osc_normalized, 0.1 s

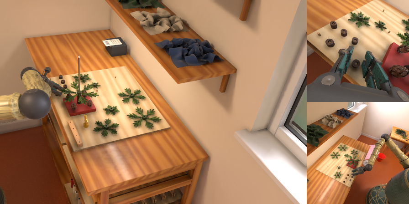R 614 210 865, 54 45 -71, 64 -77 0, 35. Camera 700 -1456 2084, 21 77 -61, 98 -18 12

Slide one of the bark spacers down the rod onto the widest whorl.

[0.000, 0.000, 0.000, 0.000, 0.000, 0.000, 1.00]
